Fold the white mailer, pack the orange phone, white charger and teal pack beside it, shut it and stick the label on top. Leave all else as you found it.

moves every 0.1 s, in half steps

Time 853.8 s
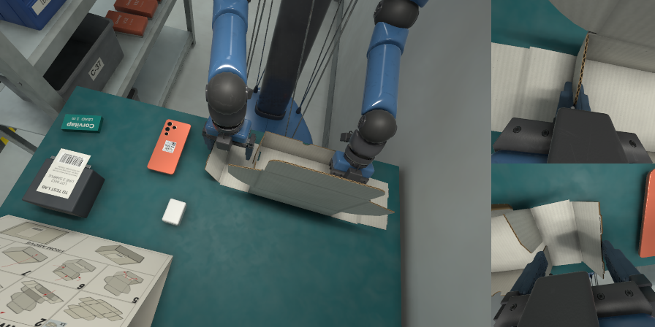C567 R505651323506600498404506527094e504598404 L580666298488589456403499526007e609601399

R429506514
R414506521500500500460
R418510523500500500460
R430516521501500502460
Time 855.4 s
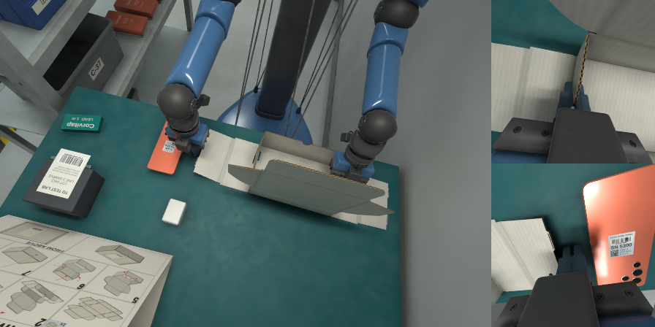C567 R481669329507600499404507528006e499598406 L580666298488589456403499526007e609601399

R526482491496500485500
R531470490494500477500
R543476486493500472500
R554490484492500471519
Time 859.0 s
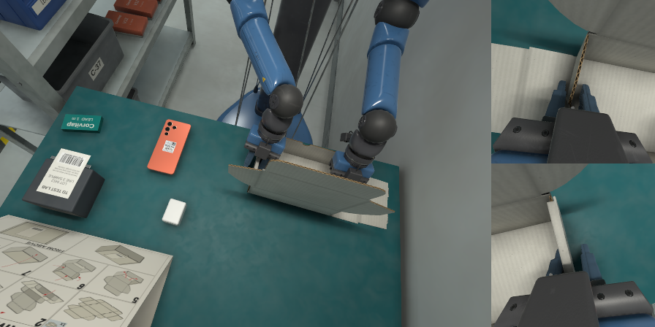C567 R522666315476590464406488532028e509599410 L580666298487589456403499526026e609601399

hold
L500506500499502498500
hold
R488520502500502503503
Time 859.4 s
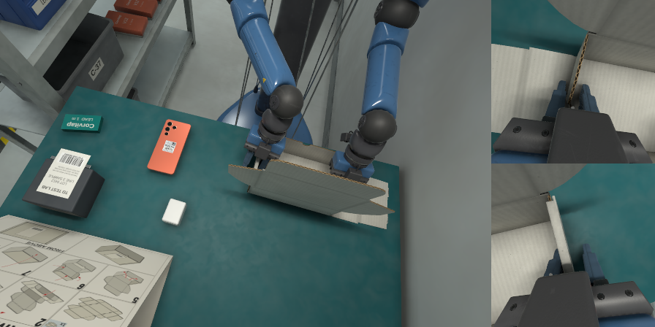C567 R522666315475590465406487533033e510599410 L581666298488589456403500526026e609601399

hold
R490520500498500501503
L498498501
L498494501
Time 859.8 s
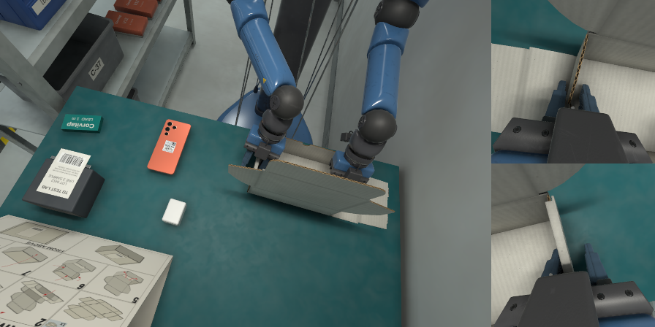C567 R522666316475590465407487533039e510599410 L581666298488589456403500526026e609601400

R490520500 L497494497
hold
hold
hold
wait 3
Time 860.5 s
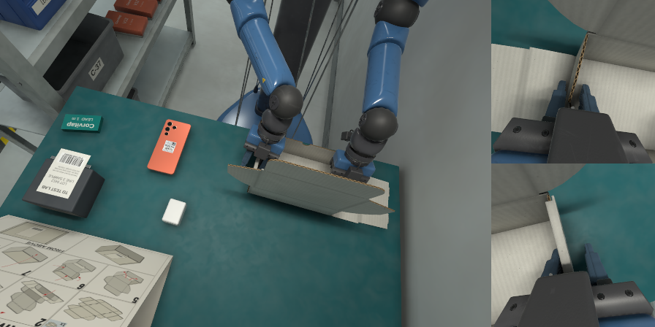C567 R522666316476591465406488533039e510599410 L581665298487588455404500526026e609601400

L496502498
hold
hold
hold
R505510496494494489500
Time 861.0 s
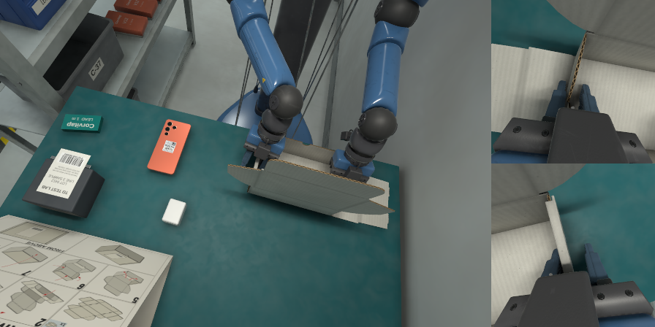C567 R522666316476591465406488533039e510599410 L580665298487588455404500526026e609601400

R515502493489488478497 L497500497500500500519
R509500495492490484500
R502502499495496494500 L500500500
R500502500496498498497
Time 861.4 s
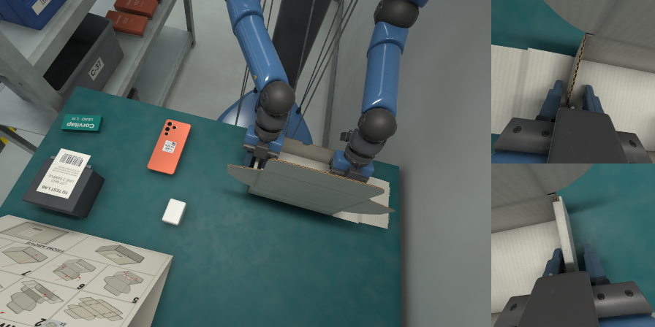C567 R524666314488591460404500528036e508600413 L580665298487588455404500526044e609601400

hold
R497504503500500500497
hold
R497504503500500500497
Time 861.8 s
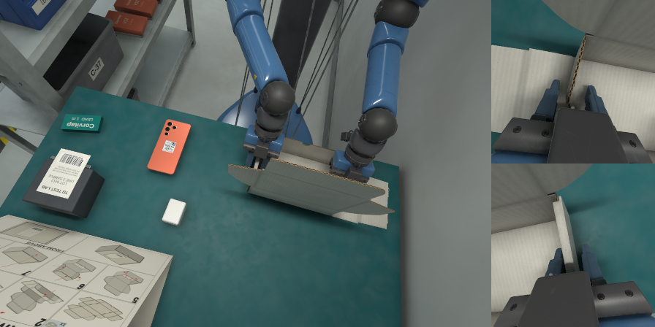C567 R524666314488591460404500528030e508600414 L580665298487588455404500526045e609601400

hold
R498504501500500500497
hold
R498504501500498500497
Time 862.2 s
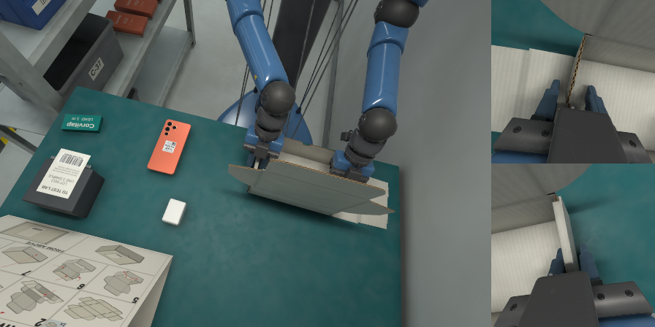C567 R524666315488591460404499528024e508600413 L580665298487588455404500526045e609601400

hold
R497504503499500498497
hold
R497504503500500500497
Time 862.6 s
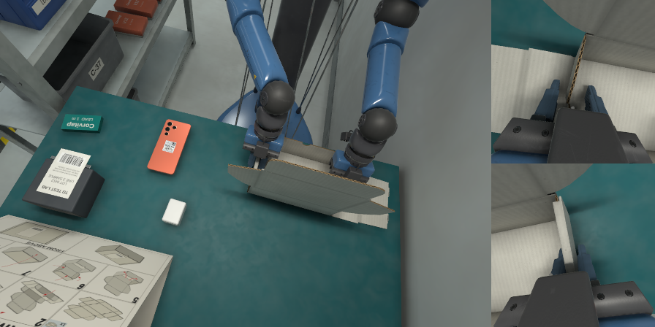C567 R524666314488591460404500528018e508600414 L580665298487588455404500526045e609601400

hold
R498504501500500500497
hold
hold
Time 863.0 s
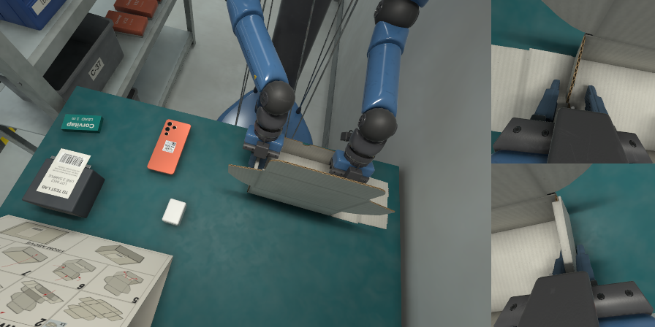C567 R524666315488591460404500528014e508600413 L580665298487588455404500526045e609601400

L500492500500500500540
L500456500500500500540
R494504499 L500418500503500500540
R477504488500498500500 L502406499507500499540
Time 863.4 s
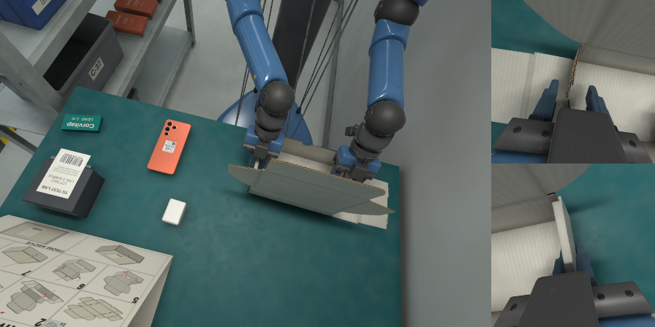C567 R524666315488591460404500528014e508600414 L580655298487589456404499526055e609601401

R456504474500496500500 L506416495516498497539
R446506469500496500500 L524446478526498497500
R445506467500496500500 L542478460532500498500
R445506467500496500497 L553506451534500498500
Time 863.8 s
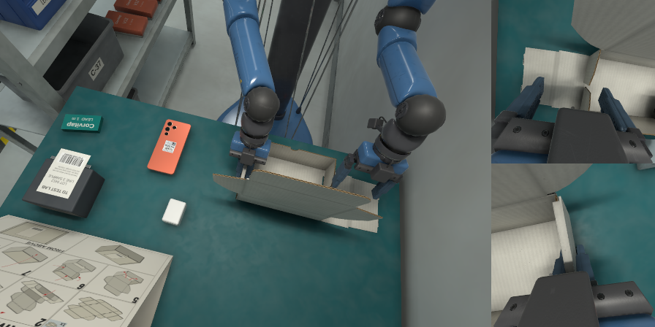C567 R514666309490591460403500524014e507599410 L586643294489595471403497526094e607600388

R449506469 L555526453534498498500
R466510481 L542546466533498496500
R485516494 L529564479532500498500
L515576493523500497500
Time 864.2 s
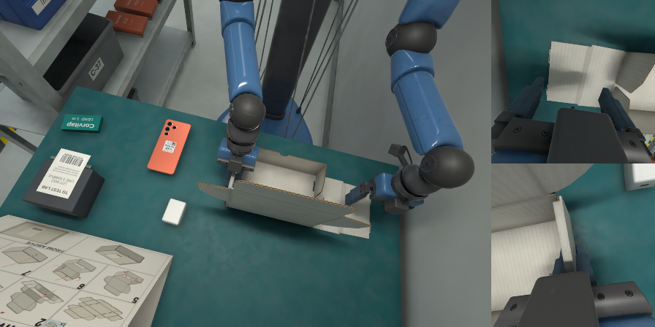C567 R508666305491591459403500523014e506599407 L595653287490599496403491523094e607595368

L504578499513500497500
L497552500507500499500
hold
L499500498
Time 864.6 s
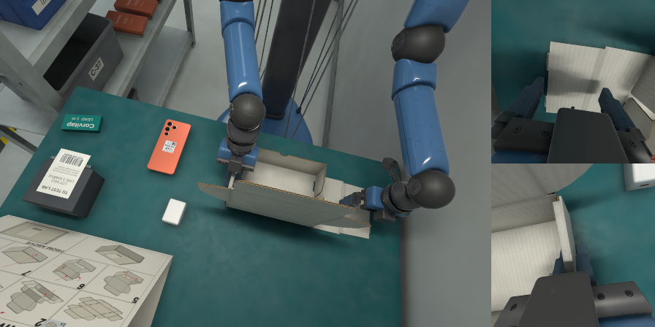C567 R508666305491591459403500523014e506599407 L596664287491600503403490523094e607592363

hold
hold
hold
L504516499
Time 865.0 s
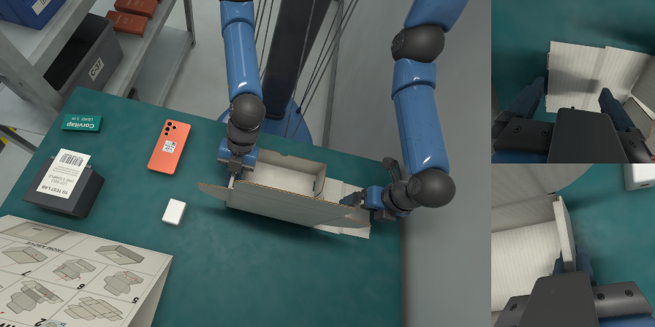C567 R508666305491591459403500523014e506599406 L596664287491600503403491523094e607593364

L510528502
L504526502
L493516501
L481510502
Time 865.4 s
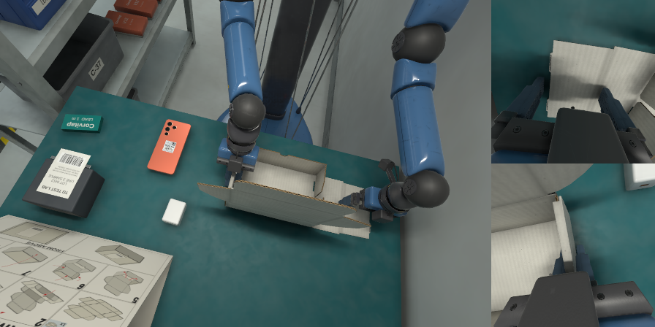C567 R508666305491591459403500523014e506599406 L597668287492600502403492522094e607593364

L473510504
L477508503
L484504503
L487490503
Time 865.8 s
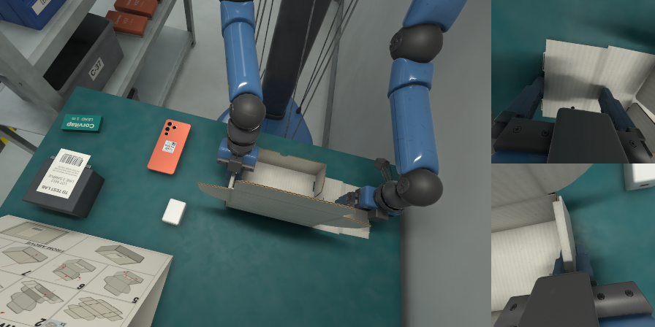C567 R508666305490591460403500523014e506599406 L595668288493600502403493522094e606593364

L485474504
L483462504
L475458505
L468462505
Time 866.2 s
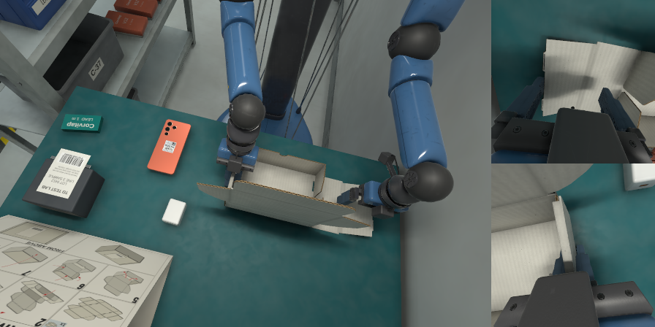C567 R508666305490591460403500523014e506599406 L593660288493600502403492523094e605594366

R494514499498500501500 L462466508
L449468510
L446472510501500504460
L483488501500500503460
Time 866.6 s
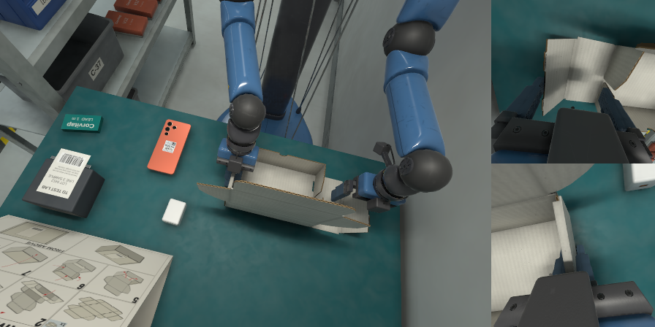C567 R508666305490591460403500523014e506599406 L585651290494600501403494522094e603594367

L533504486500502500460
L568508476
R494514499 L585506475500500500460
L582510480500500500460
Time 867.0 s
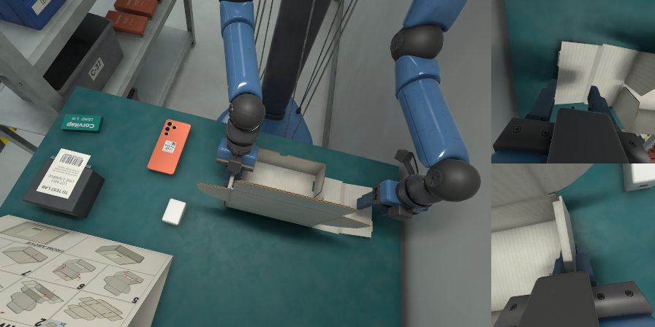C567 R508666305490591460403500523014e506599406 L601653286493600501403493523047e607593365

L570516482500500500460
L550522485499500498468
L532524489
L516516495
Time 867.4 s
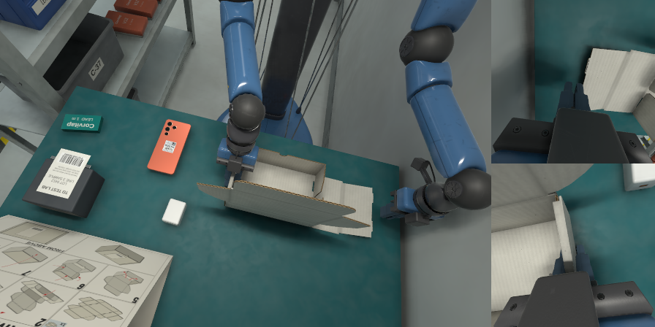C567 R508666305490591460403500523014e506599406 L611657283493600501403493523006e611592362

hold
hold
hold
L497534497503500500500
L497562497
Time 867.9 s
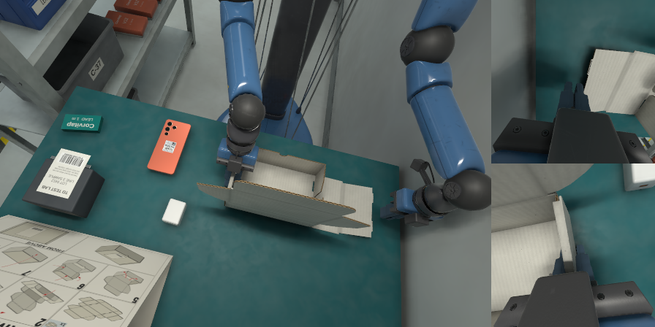C567 R508666305490591460403500523014e506599406 L611660283493600501403493523006e611591361

L496556498
L493534498500498500500
L486514501500498503500
L477500503501500504500
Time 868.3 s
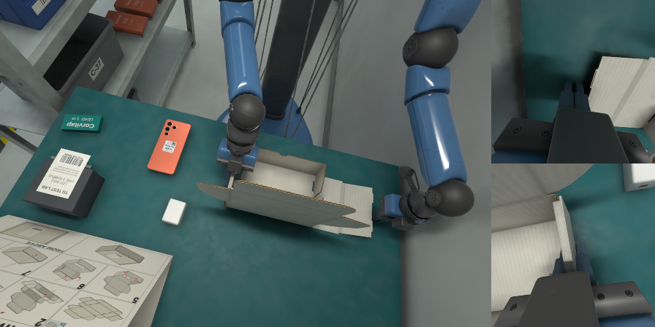C567 R508666305490591460403500523014e506599406 L610669283492600502403492522006e611591359

L473484504503500513500
L470470504505500522500
L455476508507500528500
L442490511508500532518
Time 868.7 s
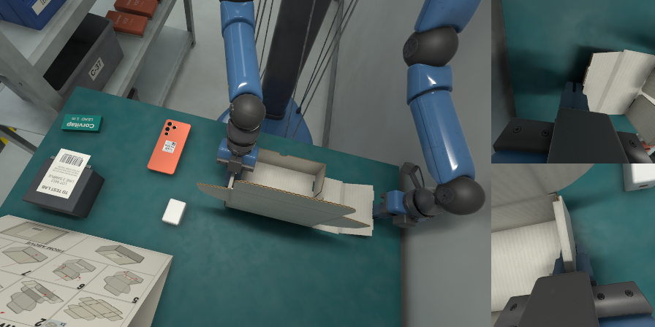C567 R508666305490591460403499523014e506599406 L604663285479598505405478522003e612591360

L438504512508500532500
L445504511507500525539
L446480510505500516500
L446452510502500506540
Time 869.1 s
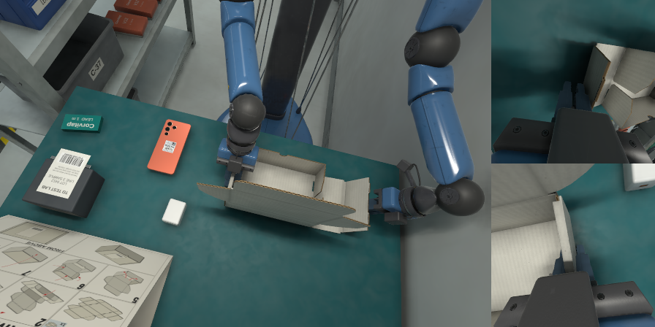C567 R508666305490591460403500523014e506599406 L593660288461591510411459520016e611591360

L439434508491500502540
R494514499 L426446511484500503540
L422468509478500502537
L421488505472498500515
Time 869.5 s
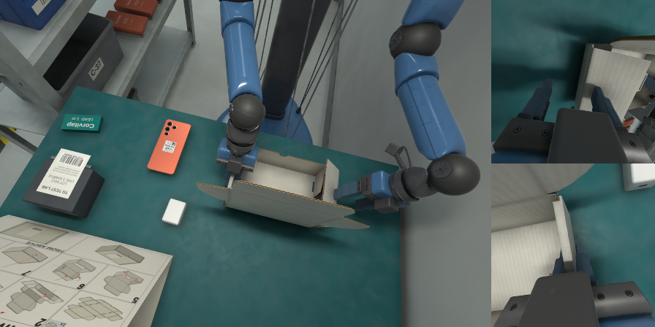C567 R508666305490591460403500523014e506599406 L579648290459591500411461525074e607595369

L421506505468496492500
L427518505469496487484
L447522505476496486500
L470524501481494487480
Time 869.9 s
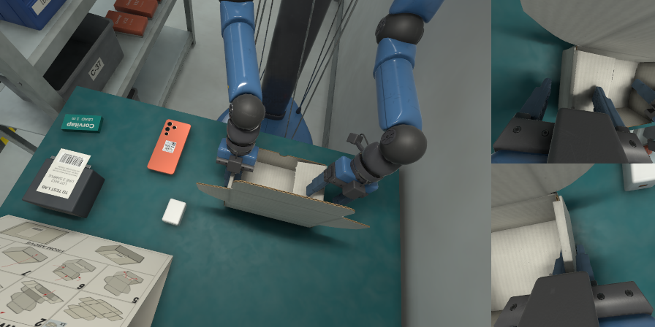C567 R508666305490591460403500523014e506599406 L564650292467592478408474529066e604598381

L482522500483494485500
L486522499485494484492
L493524498487494484500
L502524499490494485493
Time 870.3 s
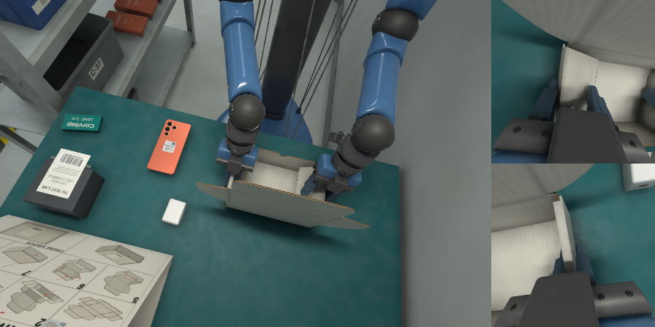C567 R508666305490591460403500523014e506599406 L561655292478592466405487527051e603599386

L506522498490492485500
L509522498490492485482
L517530496493494485500
L525540495496492485500
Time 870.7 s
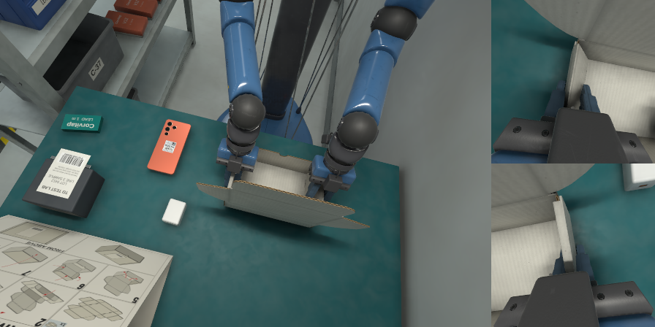C567 R508666305490591460403500523014e506599406 L564659292490591459403500523027e603599387

L528538493496490480500
L529528492496490480500
L521524494497494487500
L512524496
